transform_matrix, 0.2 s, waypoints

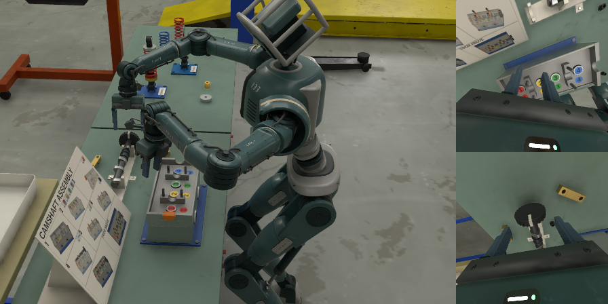R 571 -128 109, -1 25 -97, -100 0 1, 88. L 429 254 194, 15 -7 -99, -55 -83 -3, 38. Base. Camera 154 1717 1229, 2 -84 -55, -100 -4 2
right matrix: -0.001 -1.000 -0.007 0.571 -0.968 -0.001 0.250 -0.128 -0.250 0.007 -0.968 0.109; gripper: 0.088
left matrix: 0.821 -0.551 0.149 0.429 -0.547 -0.834 -0.065 0.254 0.160 -0.028 -0.987 0.194; gripper: 0.038
base: 0.000 0.000 0.000

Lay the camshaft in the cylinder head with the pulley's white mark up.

right matrix: -0.004 -1.000 -0.003 0.572 -0.967 0.003 0.256 -0.129 -0.256 0.004 -0.967 0.099
left matrix: 0.688 -0.712 0.140 0.461 -0.702 -0.702 -0.121 0.207 0.184 -0.015 -0.983 0.190
